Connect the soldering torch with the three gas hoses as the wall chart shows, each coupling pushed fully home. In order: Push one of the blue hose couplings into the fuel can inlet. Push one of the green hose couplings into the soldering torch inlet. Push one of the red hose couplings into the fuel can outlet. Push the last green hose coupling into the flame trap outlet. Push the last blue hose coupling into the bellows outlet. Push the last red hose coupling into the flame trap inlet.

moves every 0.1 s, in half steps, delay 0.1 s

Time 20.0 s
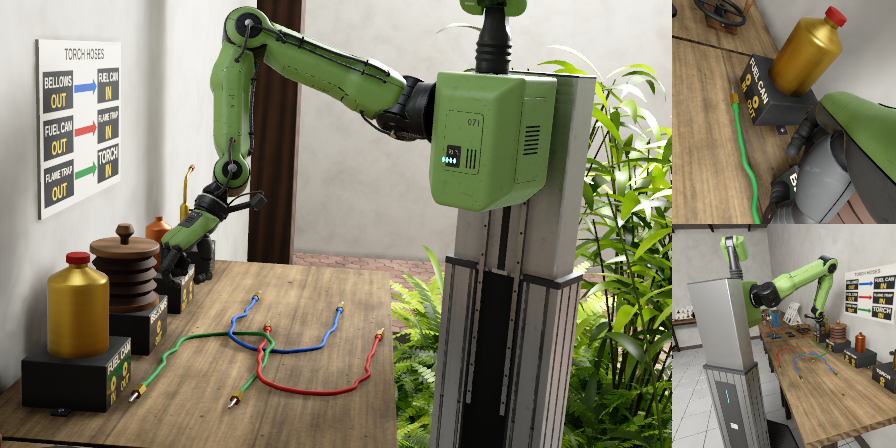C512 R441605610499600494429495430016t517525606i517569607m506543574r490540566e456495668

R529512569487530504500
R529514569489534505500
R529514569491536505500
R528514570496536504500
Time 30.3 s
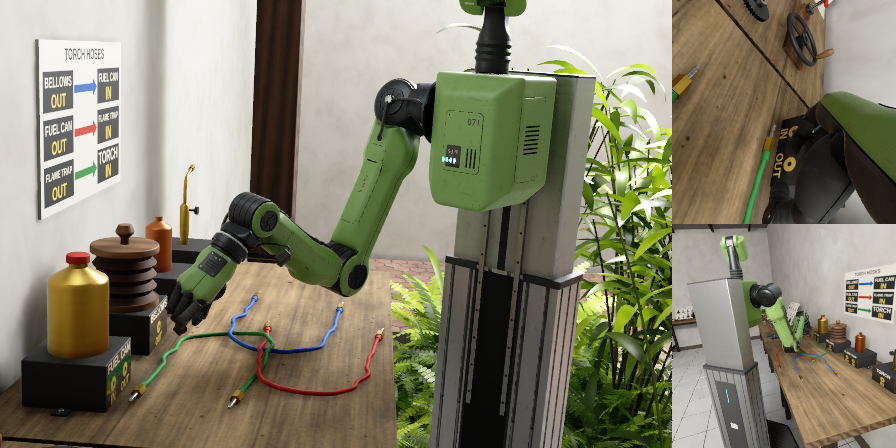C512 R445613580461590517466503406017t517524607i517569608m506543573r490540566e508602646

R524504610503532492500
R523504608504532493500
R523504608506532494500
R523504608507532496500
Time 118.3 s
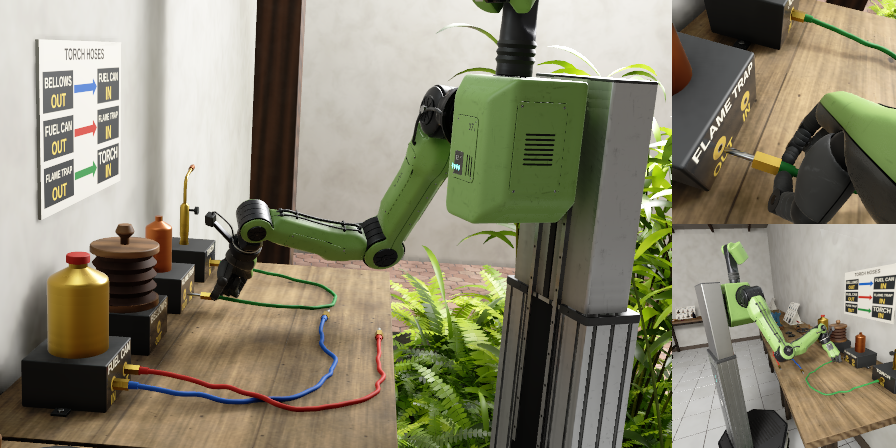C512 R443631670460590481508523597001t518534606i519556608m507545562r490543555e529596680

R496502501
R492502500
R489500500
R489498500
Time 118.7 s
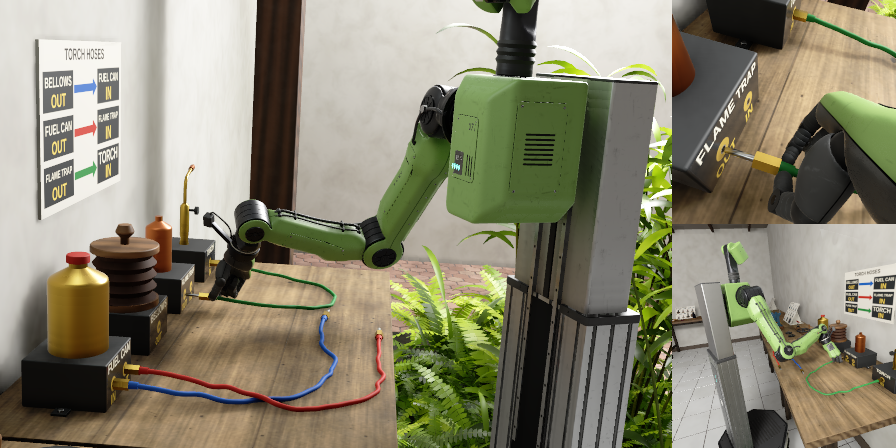C512 R442631671460590481508524597001t518534606i519556608m507545562r490543555e528595679

R489500500500500500500
R489500500
R490500501
hold
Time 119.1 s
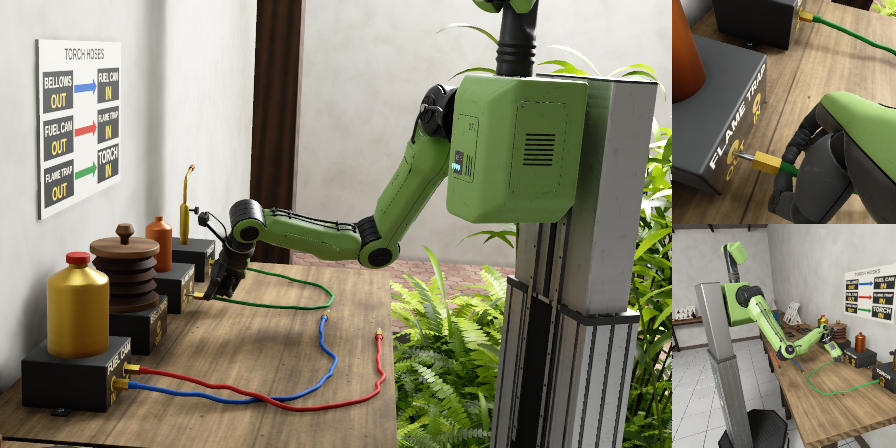C512 R440631671460590481508524597001t517534606i519556608m507545562r490543555e526595679

R497498500t502507496i501493496m500500501
Rt502509495i502492495
Rt502510495i502490495
R496498498t503512493i503488493
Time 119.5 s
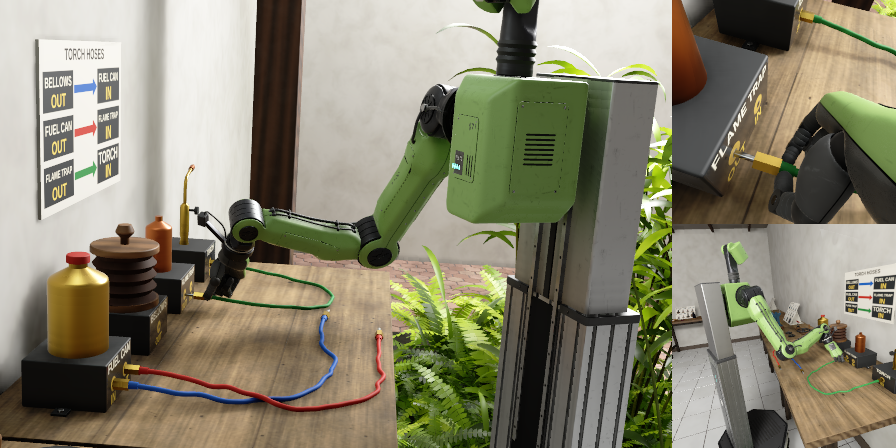C512 R439631671460590481508524597001t517534606i519556608m507545563r490543555e526595678

R490498498500502497500t503513493i502487492
R484496498499504493500t503514492i503487492
R480494500
R477494499
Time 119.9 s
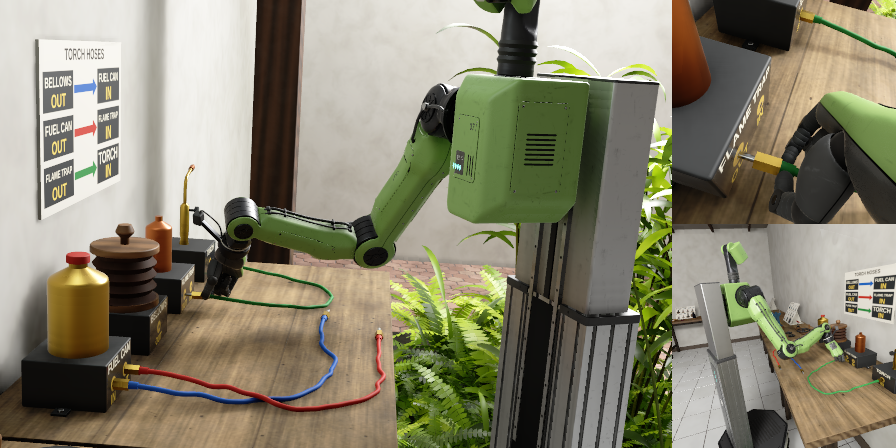C512 R438630671463591481510524597001t517534606i519556608m507545563r490543555e524595677

R480494500
R477494499
R473494501
R469492499499498501500
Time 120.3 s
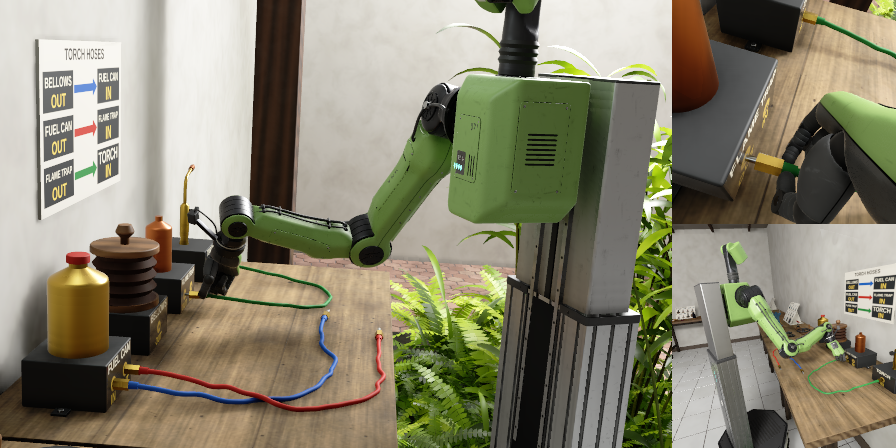C512 R437630671464591481511524596001t515535606i519556608m507545563r490543555e521594676

R465492498
R462492498
R469494499
R482492498
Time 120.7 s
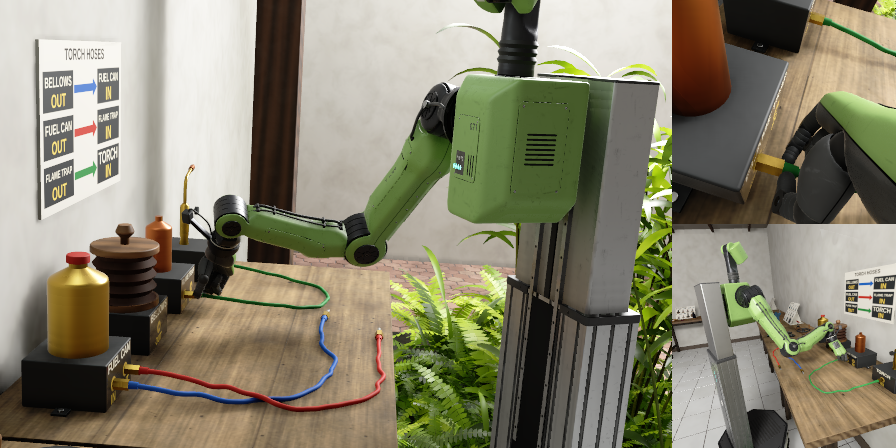C512 R434630671464591481511525596001t515535606i518556608m507545563r490543555e519593675

R489494500
R497498497
R504500499
R509502497
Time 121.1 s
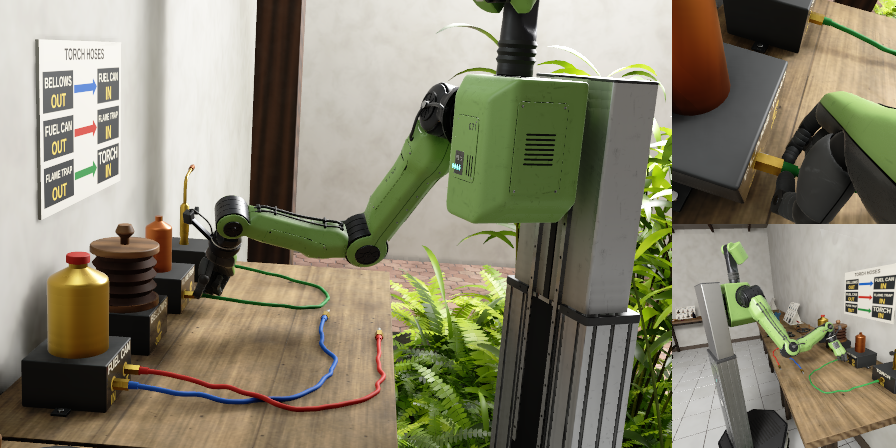C512 R434630671463591481510525596001t516535606i518556608m507545563r490543555e520594675

R507502499500500500500
Rt502512493i503488492
Rt501514493i503487492
hold
Rt501510495i502490494
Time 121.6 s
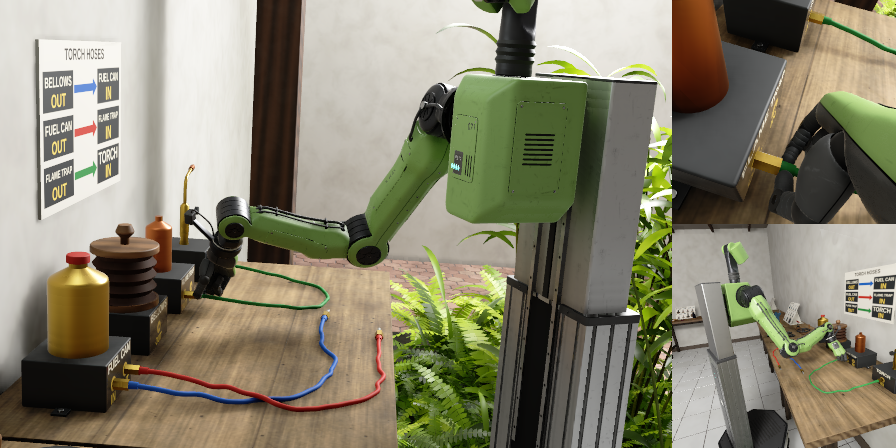C512 R435631671463591481510525596001t517535606i519556608m507545563r490543555e521594676

R501500499t501503498i501496498
R499500499t501499500i500501500
Rt501497500i500502500
R500498500t501496500i500503499
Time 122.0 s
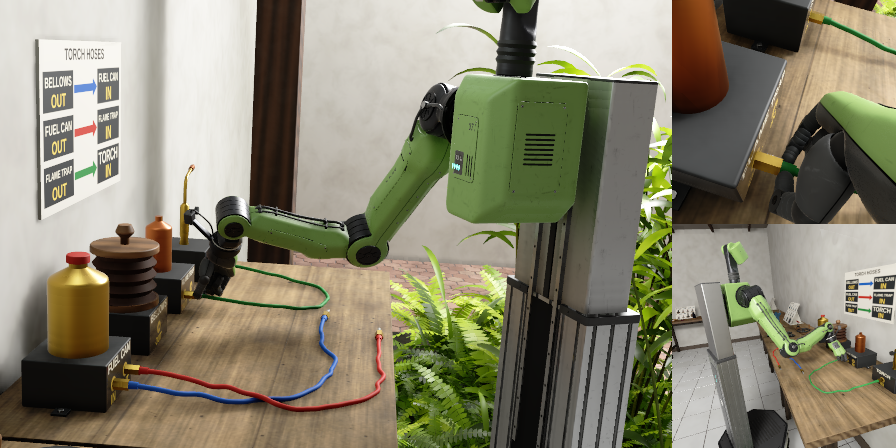C512 R434631671463591480510525596002t517534606i518557609m507545563r490543555e520594675

R504490502501496501500t500495500i499504499
R508480503506490503500t499491500i498513499m500499505r500498505
R514468506508484503500t500494500i499510500m500499506r500499506
R520456509513478505500m500500506r500499507
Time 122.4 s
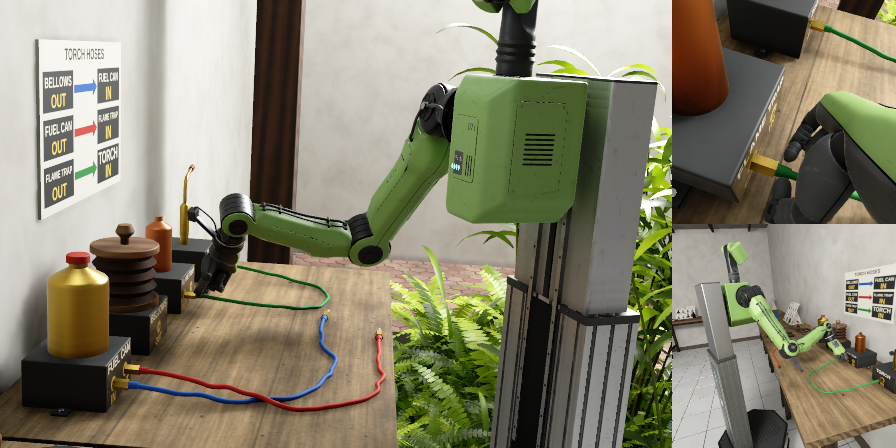C512 R436628671463591481505522597014t517526606i517566608m507544565r490542558e522594677

R528450512517474503500i500501500m500500506r500499506
R535446514521472502500m500499505r500499505
R538446514523470501500
R542448512524472499500m500500502
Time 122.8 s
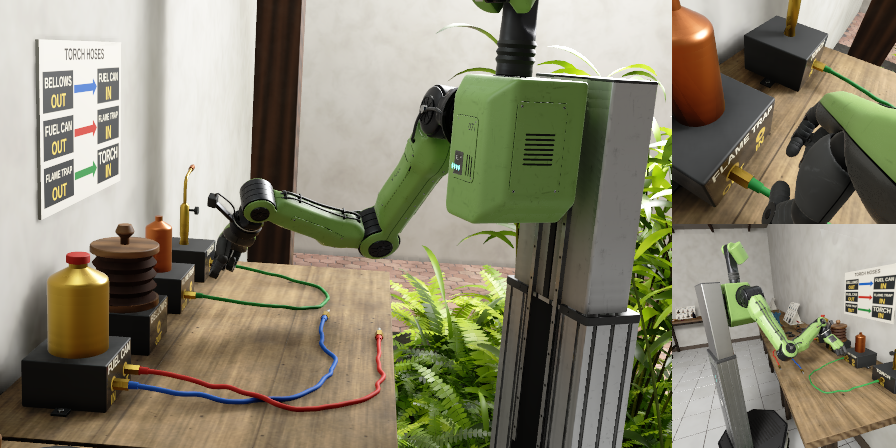C512 R442617674464592486485509598017t517525606i517569608m507543573r490540565e527592686

R545454512524472496500
R546456514526474495500
R546460514527474494500
R546462514527476491500
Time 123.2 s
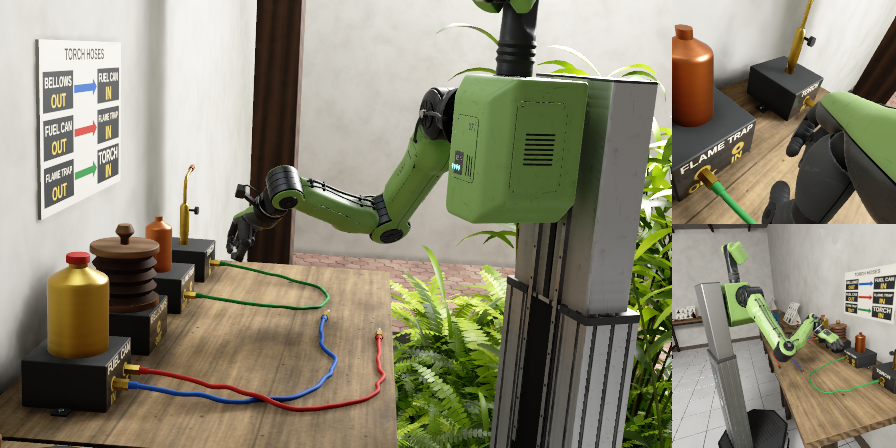C512 R452607677468595497465491593017t517525606i517569608m507544574r490540566e533586697

R545466512526478489500
R544472511524480491500
R535478508520482492500
R525484506516488493500
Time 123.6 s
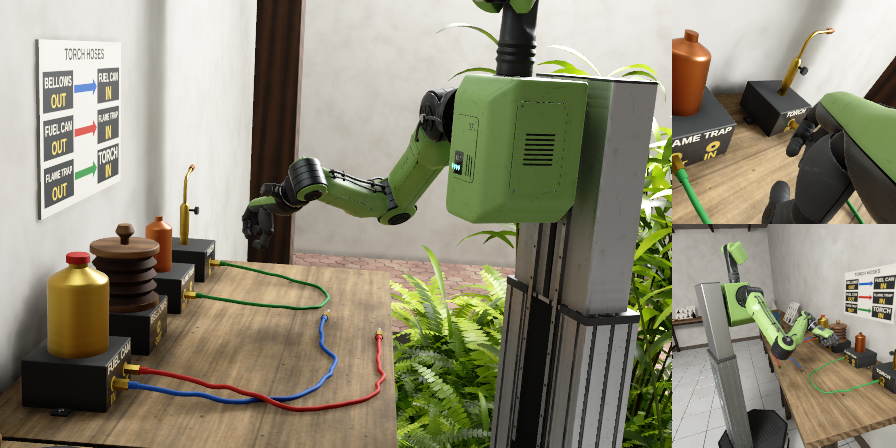C512 R462600681474596510449478583017t517525606i517569608m507544574r490540566e536578707

R514490503509494495500
hold
hold
hold
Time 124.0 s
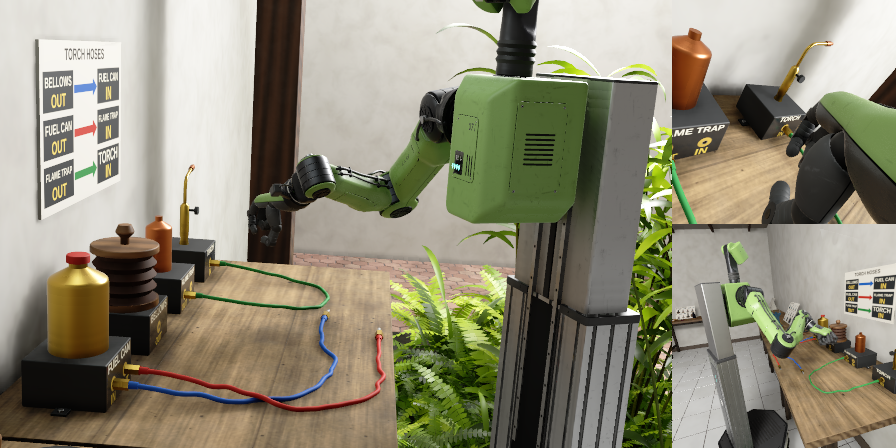C512 R464598681476596514445475580017t517525606i517569608m507544574r490540566e537574710

B499500501
B493500504
B480500510
B465499517
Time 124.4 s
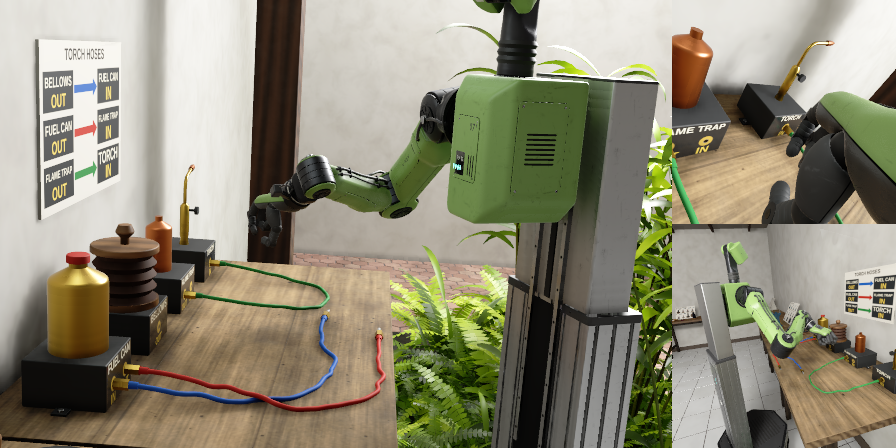C512 R465599681476596514445475579017t517525606i517569608m507544574r490540566e537574710

B453499523
R507496502 B445499526
B440499529
B439498531
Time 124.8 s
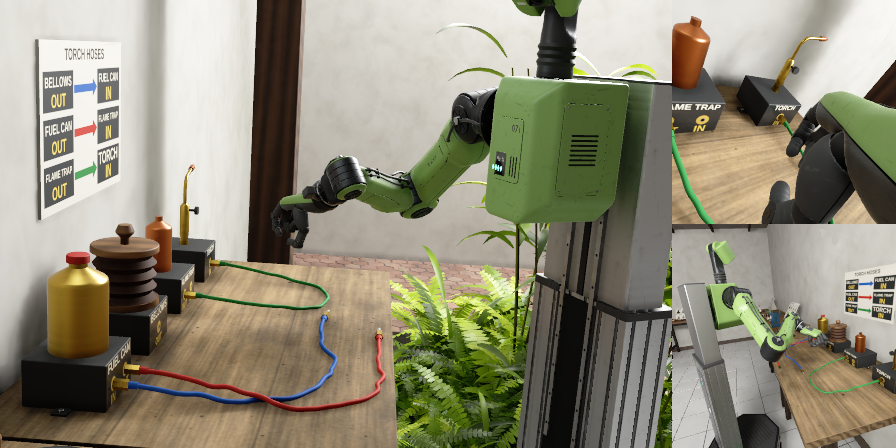C512 R480598680475596512439475575017t517525606i517569608m507544574r490540566e548574713

B443498529
B450499524
B460499518
R497502500 B474500513
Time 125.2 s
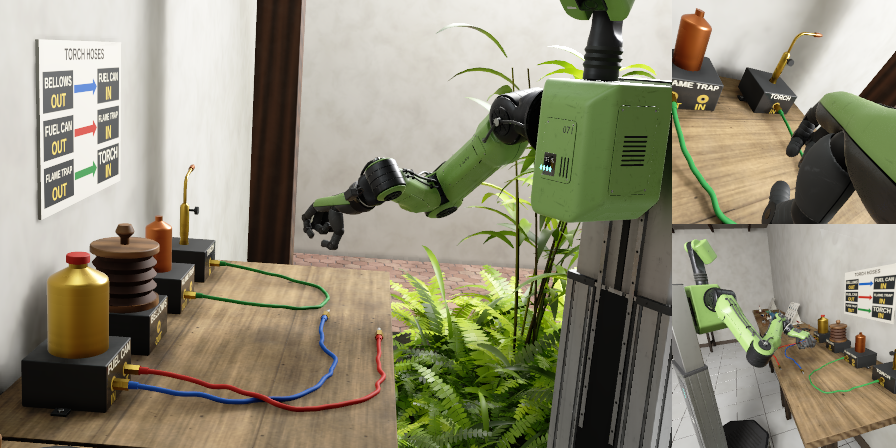C512 R497598680474596510433475570017t517525606i517569608m507544574r490540566e562574718

B489500506
B506500510
B524500525
R494502494 B538501541
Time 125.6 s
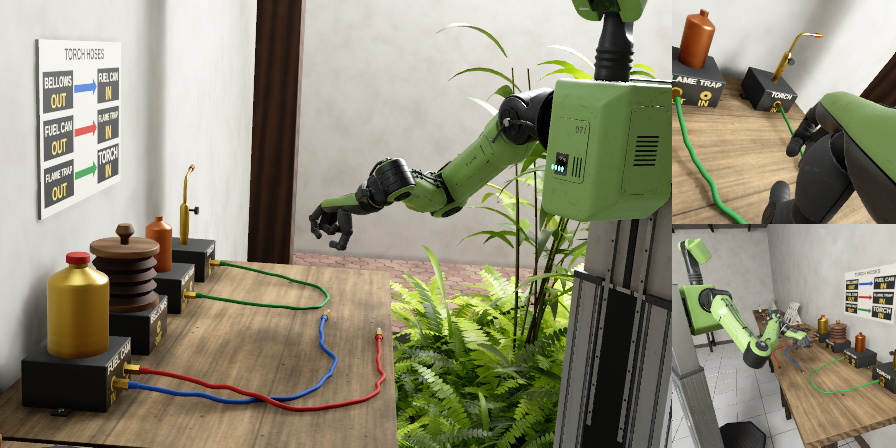C512 R498598677473596509431475568017t517525606i517569608m507544574r490540566e565574720

B543502548
R494502494 B538502542
B523501524
hold
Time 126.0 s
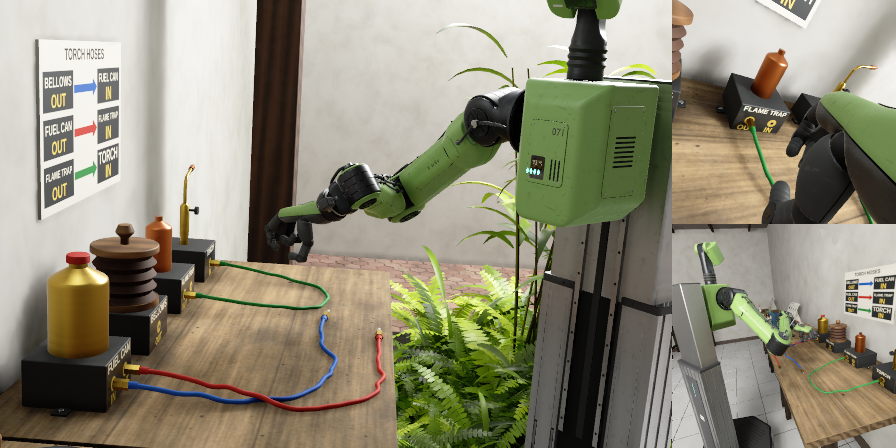C512 R478599649474596506423475559017t517525606i517569608m507544574r490540566e541575701

R512494510
hold
hold
hold
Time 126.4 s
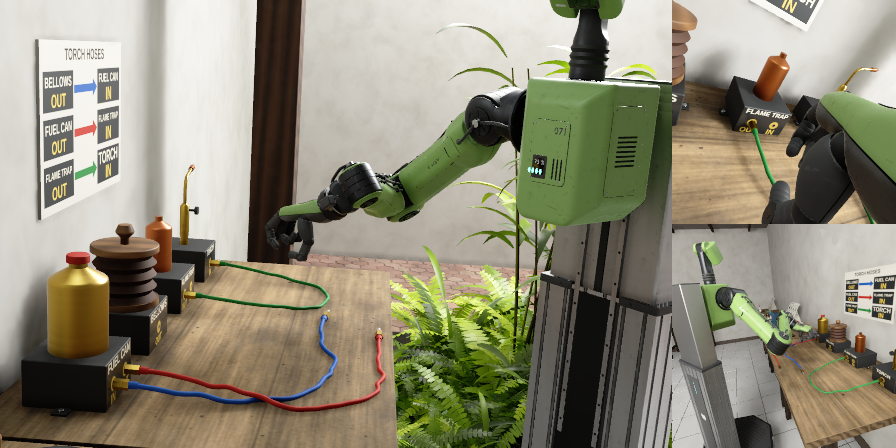C512 R479598650473596506423475559017t517525606i517569608m507544574r490540566e539574700

hold
hold
R501500501
R499510499e500510500
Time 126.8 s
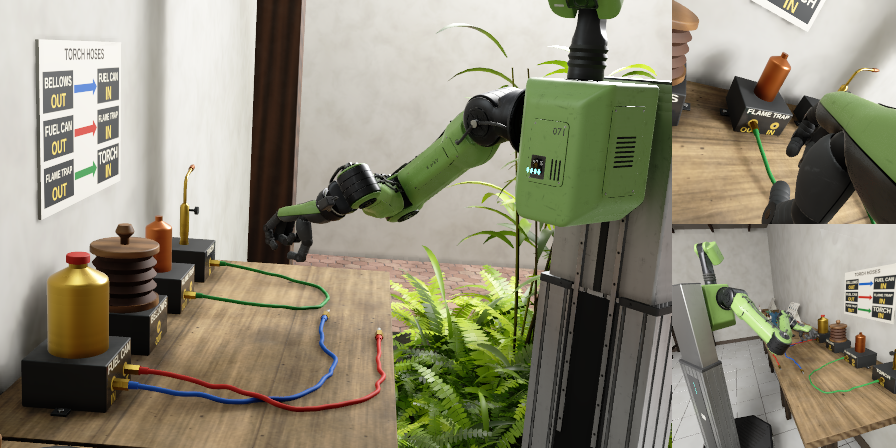C512 R479598650473596506423475559017t517525606i517569608m507544574r490540566e539574700

R499526499e500526500
R501542499e501538501
R503550500e504544502
R500552500e504546502
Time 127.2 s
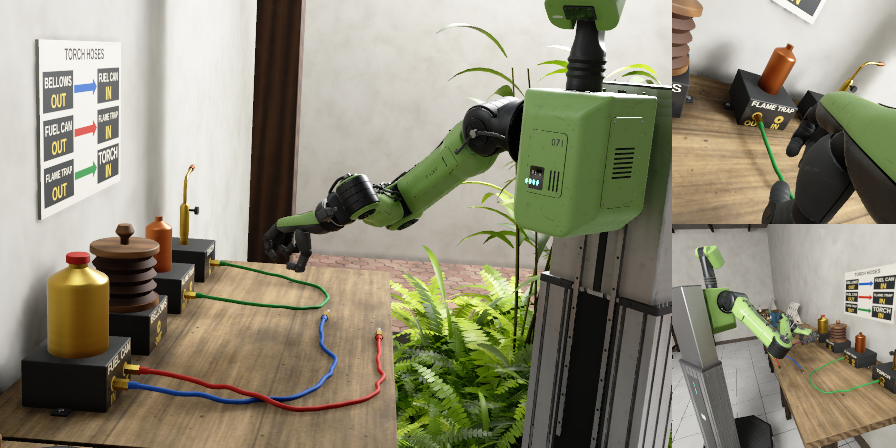C512 R479605650473596505423475559017t517525606i517569608m507544574r490540566e539579700

R499546499e500546500
R500534497e496544496
R501516499e497528497
R501504499e499508499
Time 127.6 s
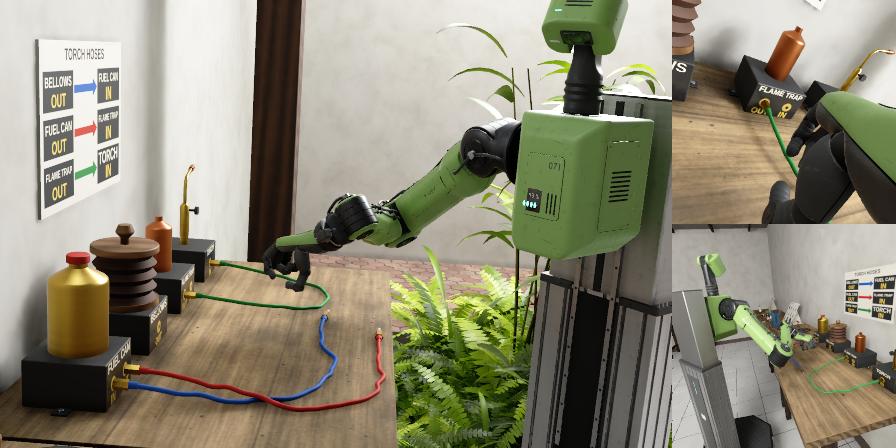C512 R479614650473596506423475559017t517525606i517569608m507544574r490540566e539589700

Re500498500
hold
hold
R507502504506496497500
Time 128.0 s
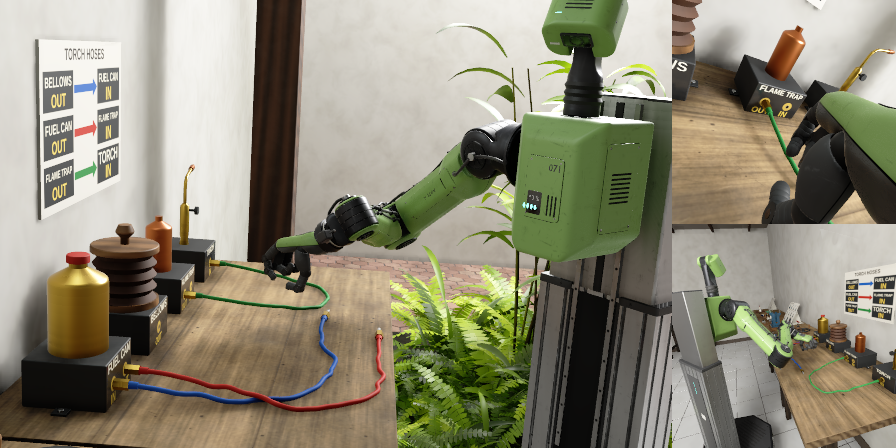C512 R479614650473596506423475559017t517525606i517569608m507544574r490540566e539590700

R514502509513490496500
R521502513519486493500
R526504516521484491500
R528506518524482488500
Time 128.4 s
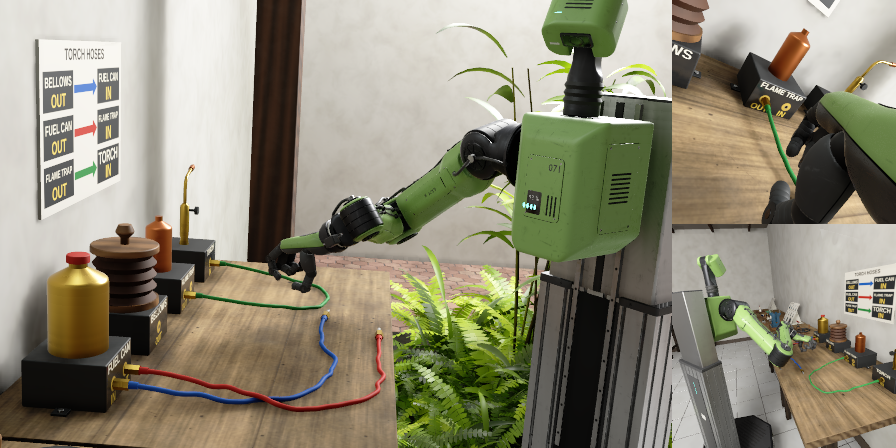C512 R482614652476596513418473550017t517525606i517569608m507544574r490540566e539587702

R531506518526480486500
R531508518526480486500
R529510519524480485500
R528512520526480484500
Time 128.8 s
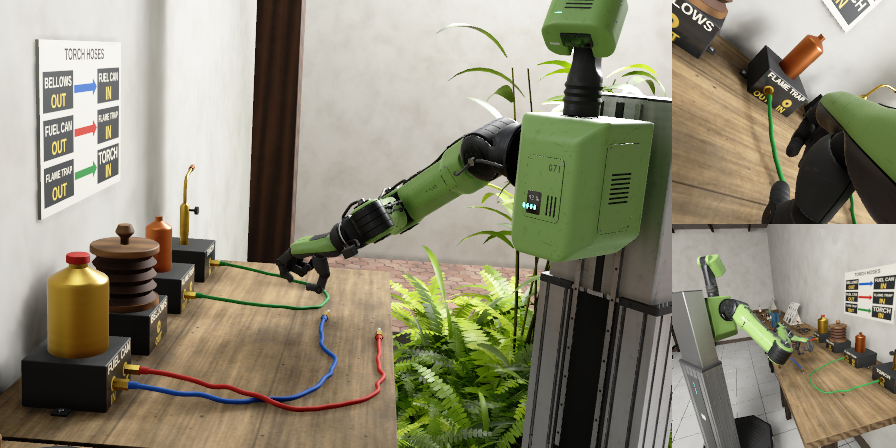C512 R489616657483594528409474532017t517525606i517569608m507544574r490540566e540583707

R528516520524482482500
R528518520524484482500
R528520520525484479500
R528520518522484479500
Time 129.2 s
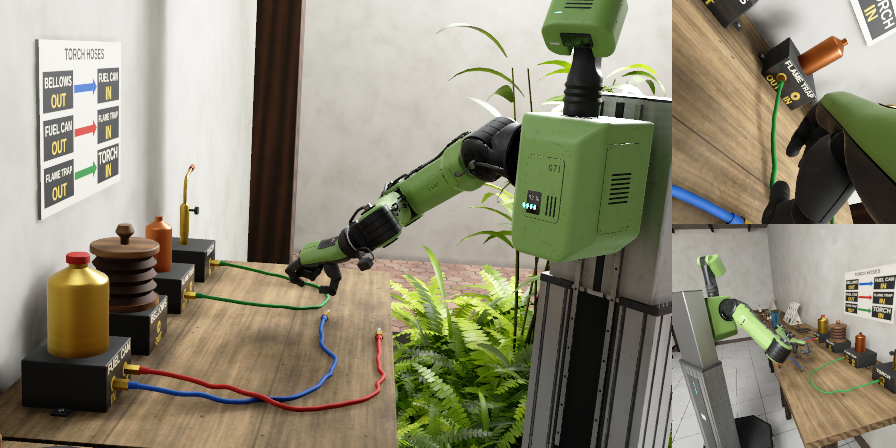C512 R495619662490590543403482515017t517525606i517569608m507544574r490540566e542579710

R529520513517488481500
R522518506510490485500
R516518502507494487500
hold
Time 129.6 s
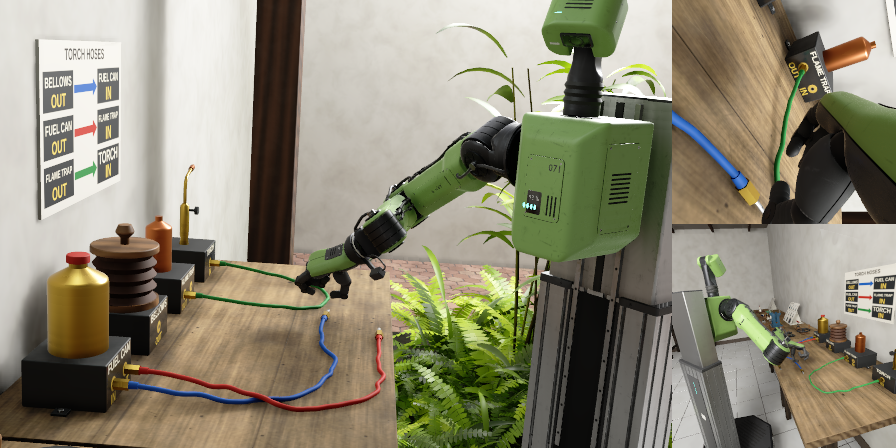C512 R500623665497585552400493505017t517525606i517569608m507544574r490540566e545580711

hold
R500500500
hold
R500504500500500500500
R500518500497504497500
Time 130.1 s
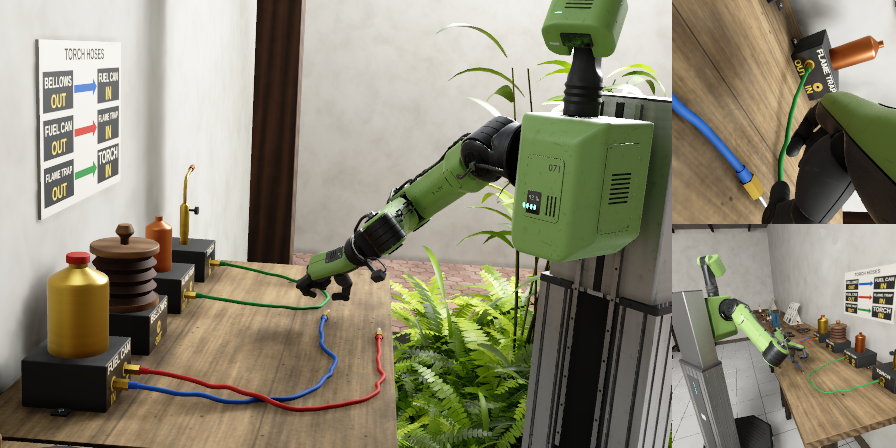C512 R501624665498585553400495504017t517525606i517569608m507544574r490540566e546582710

R500534500494508494500
R500546500493512493500
R500548500493512493500
R501540499494510494500
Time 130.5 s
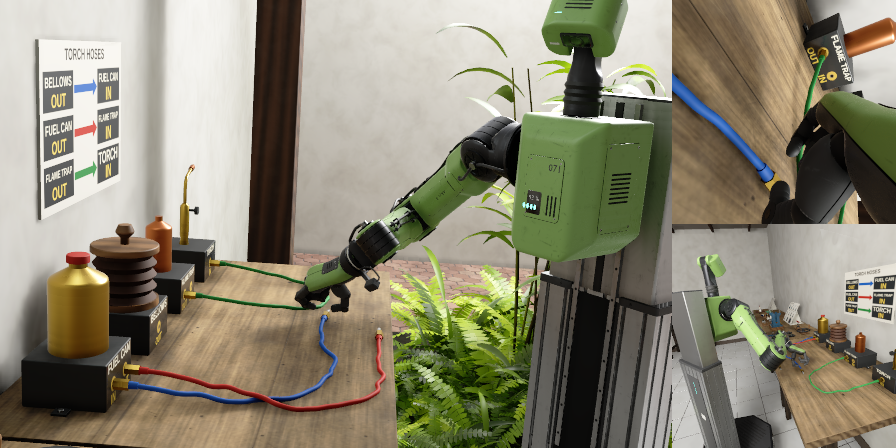C512 R501632665506587550401500511017t517525606i517569608m507544574r490540566e550587708

R501528499496508496500
R499514499
hold
R500502500
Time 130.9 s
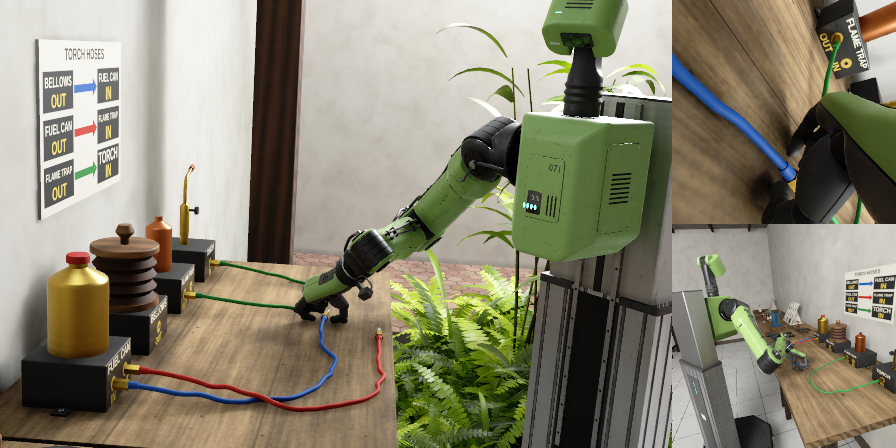C512 R501636665510588547401503516017t517525606i517569607m507544574r490540566e553591706

hold
Rt500504500i500497501
Rt500505500i500496501
hold
Ri500495500
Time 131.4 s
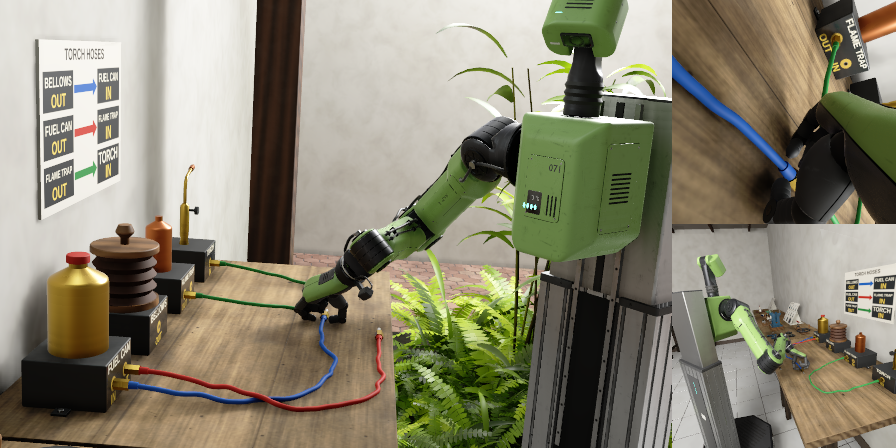C512 R501636665510588547401503516012t517528606i517567607m507544574r490540566e553591706

Rt500502500i500495500
hold
Rt500502500i500496501
Rt500502500i500496501
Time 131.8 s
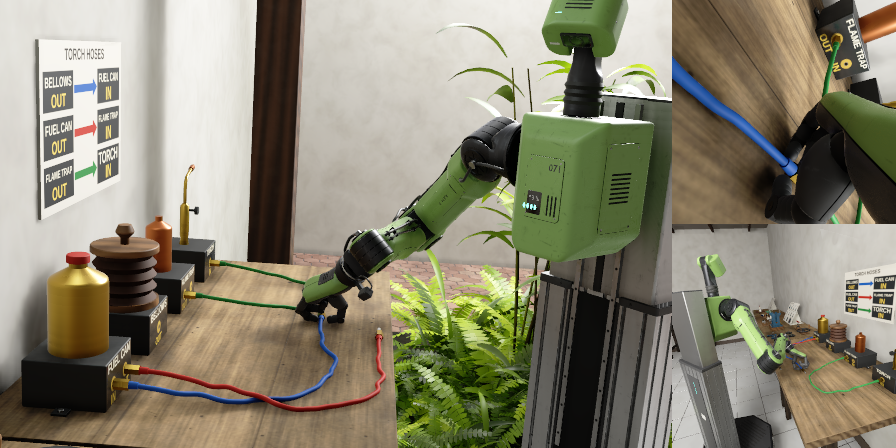C512 R501636665510588547401503516007t517531606i518563607m507544574r490540566e553591706

Rt500503500i500496501
Rt500503500i500496500
Rt500503500i500496500
Rt500503500i500496500
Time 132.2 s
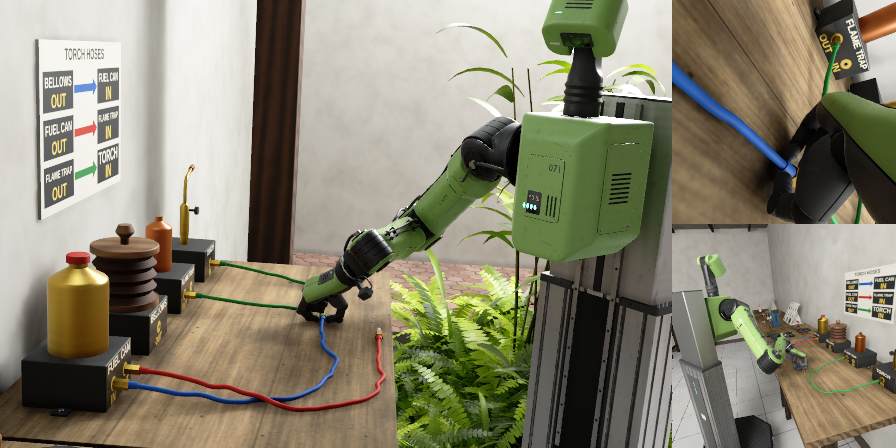C512 R501636665510588547401503516003t517534606i518559607m507544574r490540566e553591706

Rt500499500i500500501
Rt501503498i501495498m500500499r500500499
Rt501509495i502491495m500500497r500500497
Rt502513493i503488493
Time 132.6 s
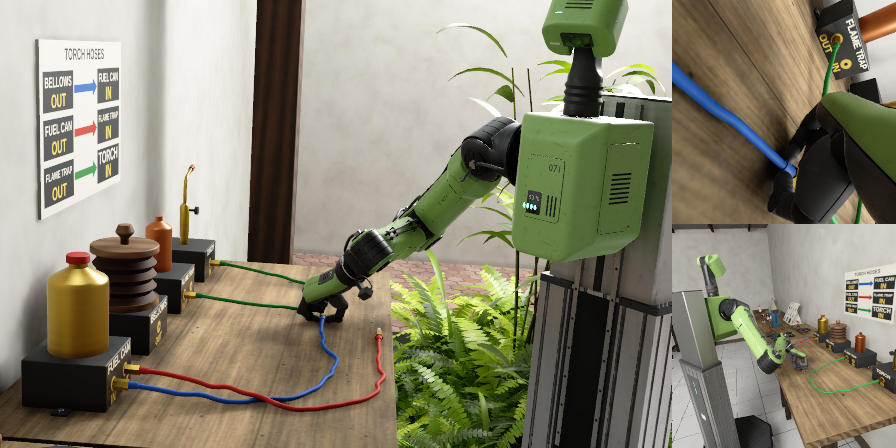C512 R501636665510588547401503516001t518535606i518558607m507544573r490540565e553591706

Ri502487493m500500497r500500497
Rm500500497r500500497
Ri497489495m500500497
Ri495491496m500500497r500500497
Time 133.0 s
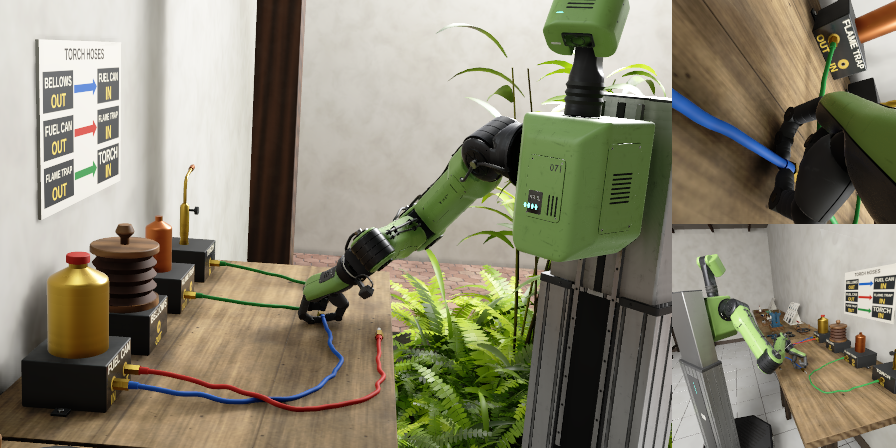C512 R501635665509588547401502516000t517536605i526555606m507544569r490541561e552591706

Rt502512494m500500497r500501497
Rt502513494i498489494m500500497
hold
Ri503487493m500500497r500501498
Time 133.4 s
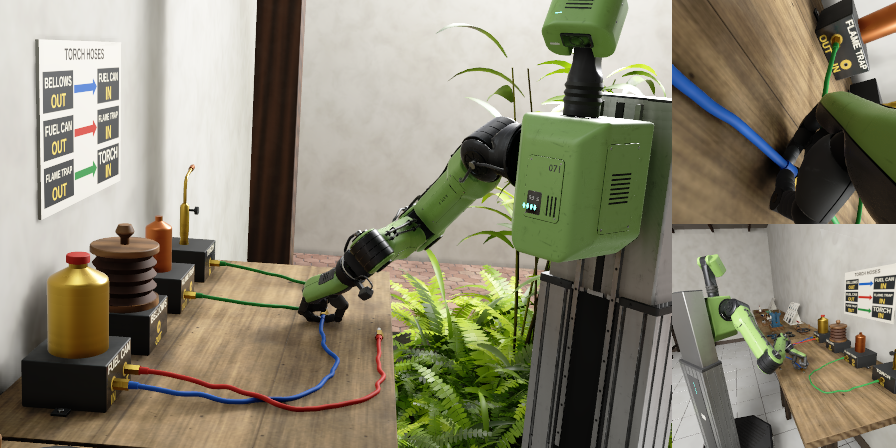C512 R501636665509588547401502515000t517536605i519556607m507544566r490541558e553591706

R501498501503498497500
R500492500506492497500
R499482499510486496500t502512495i502489494m500501499r500501499
R497474497511480495500t502508497i502492496
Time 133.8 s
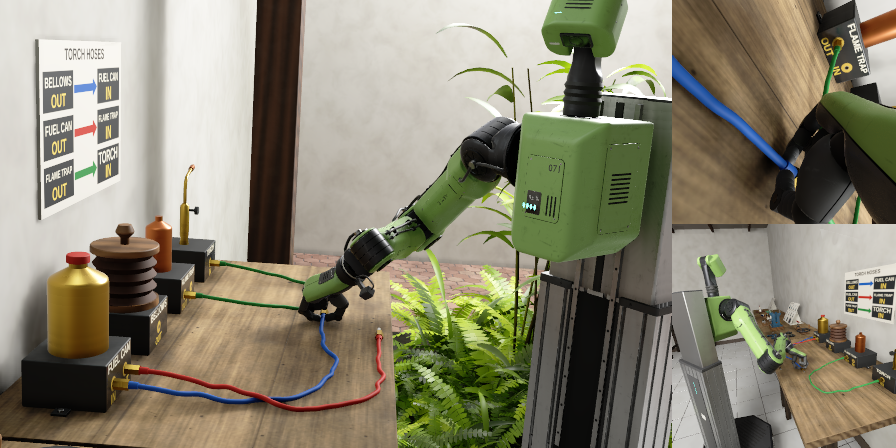C512 R501635665509587549401504512000t517536605i519556608m507544563r490542556e552591706

R494468494516474493500t501506498i501494497
R492462491519470493500
R488460487519468493500
R482462481517468495500
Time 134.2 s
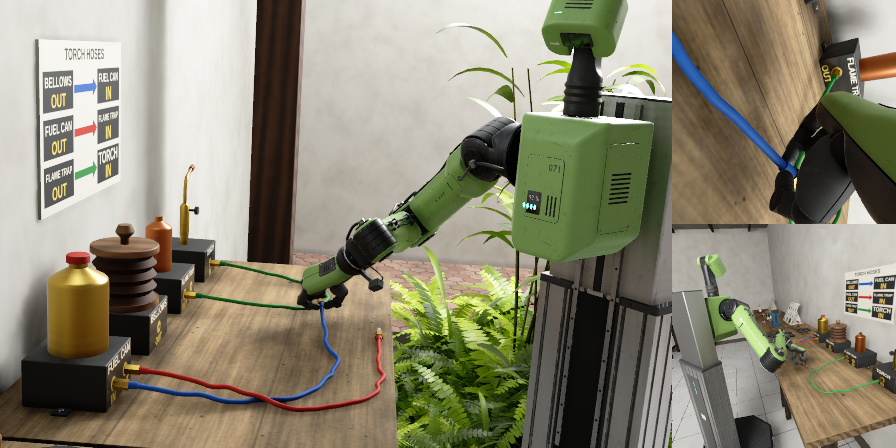C512 R499628664502580560401508493000t517535606i518557608m507545563r490543556e549589706

R475464474516466493500
R468468467514466495500
R459472459513466493500
R450476451512466492500
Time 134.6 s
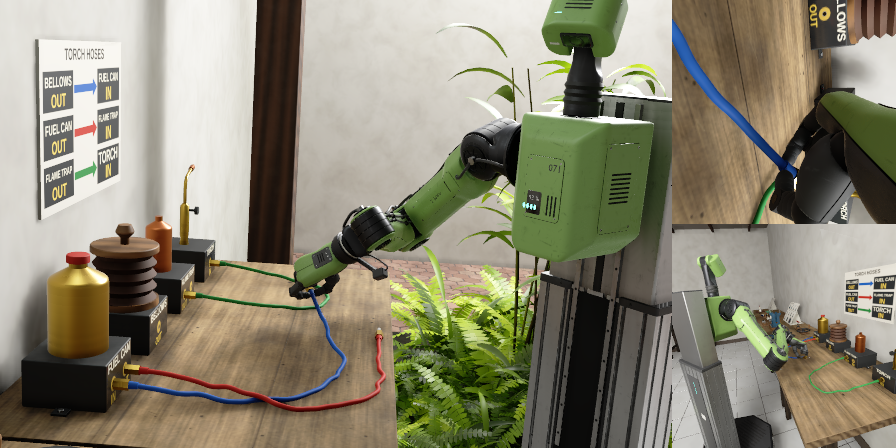C512 R493620658490573568406515470000t517535606i518557608m507545563r490543556e545591703

R443482443509466492500t501508496i501493496
R439490442509466492500t502509495i502491495
R438496440512466489500t502510495i502490495
R436500439512468486500t502512494i502489493
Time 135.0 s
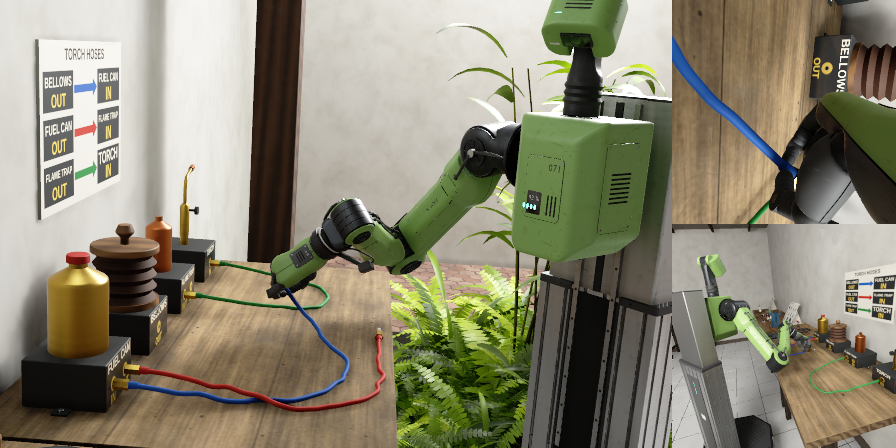C512 R480617647478569569418524449000t517535606i519557608m507545563r490543556e541601689

R438506440512468486500t502513493i502488492
R439510442513468485500t502514493i503487492
R443514446515468483500
R447516451515470483500t502514493
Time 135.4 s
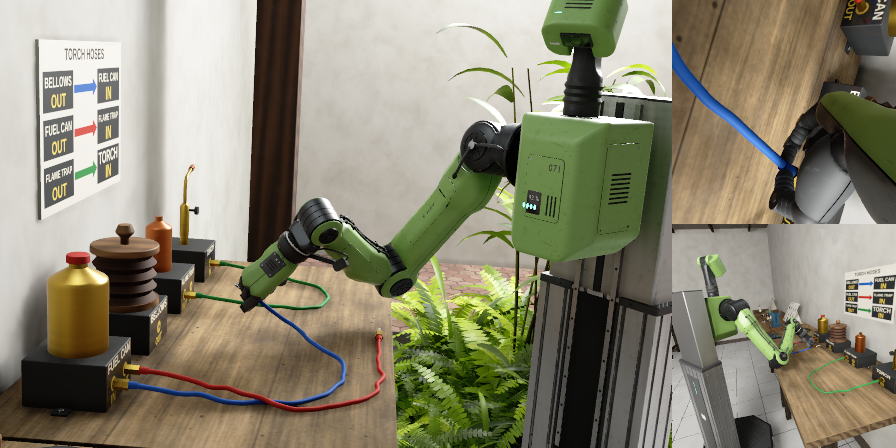C512 R466618634470566569435539434000t517536606i519556608m507545563r490543556e535608670

R450518454515470483500
R454518458515470483500
R457518464516470482500
R458520468516472482500
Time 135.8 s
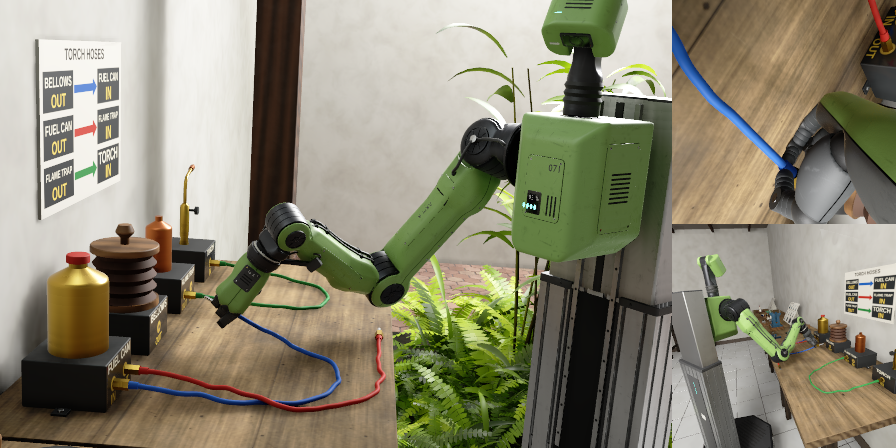C512 R455622625463563569457554428000t517536606i518556608m507545563r490543556e530608654

R461522474516472482500
R462522478517472481500
R466520482516474482500
R472518488515478483500
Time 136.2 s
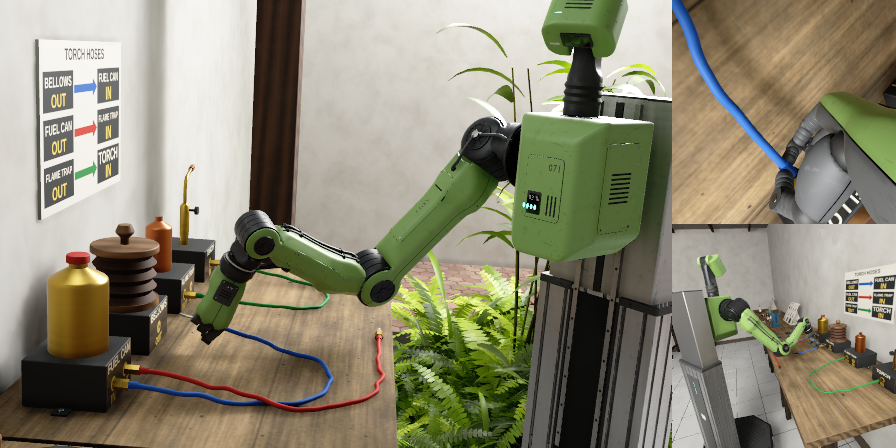C512 R446626620458560568481568429000t517536606i518556608m507545563r490543556e524605643

R478516494512482486500
R483512497509486489500
R490506498506490494500t501510495i502490494
R496502498t501506498i501494497
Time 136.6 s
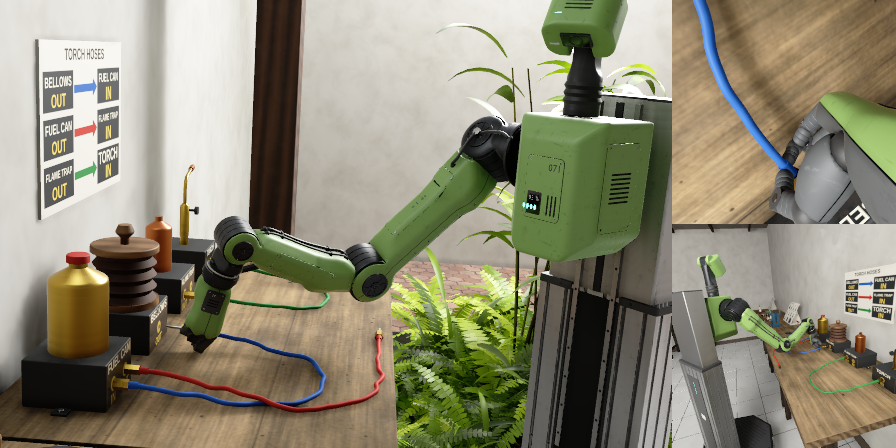C512 R442630619455559567496574433000t517536606i518556608m507545563r490543556e520601638

Rt501506497
R501498499500500500500
hold
R499498501500500497500
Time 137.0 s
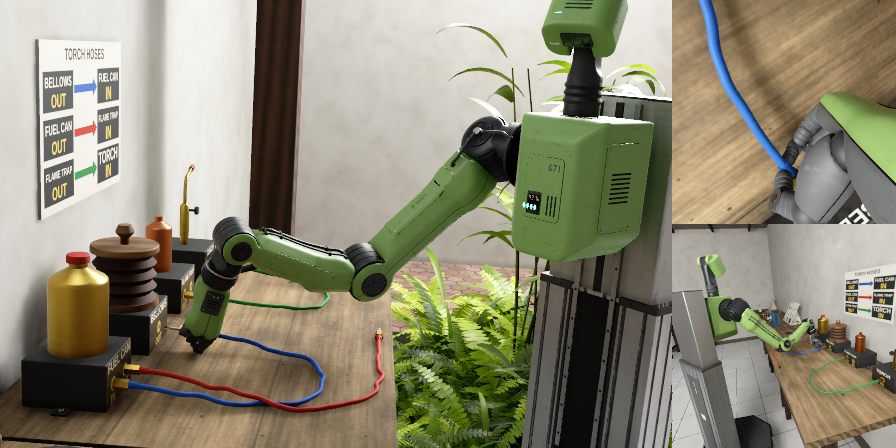C512 R441630619455559567497574433000t517535606i518557608m507545563r490543556e520601637

R496498504503502494500
R494496506503504492500
R493498504503504492500
R493496501
